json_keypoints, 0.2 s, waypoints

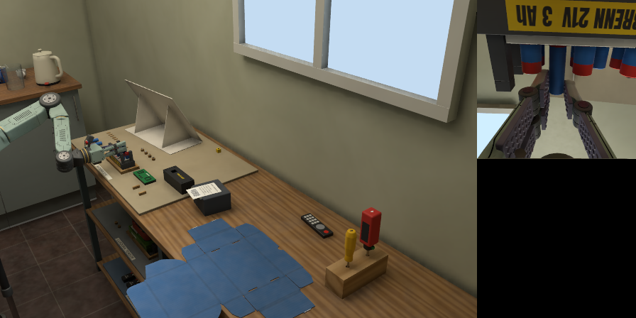R 652 -378 113, 96 -29 0, 29 96 -3, 17. Base. Camera -481 -1953 980, 69 56 -45, 62 -79 -3
{"arm": {"points": [536.8, -342.6, 113.2, 646.2, -395.2, 113.5, 656.9, -360.1, 112.4]}, "base": [0.0, 0.0, 0.000]}

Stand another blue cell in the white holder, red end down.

{"arm": {"points": [536.8, -342.6, 105.8, 645.2, -398.4, 107.5, 657.9, -356.8, 106.2]}, "base": [0.6, -0.5, 0.000]}
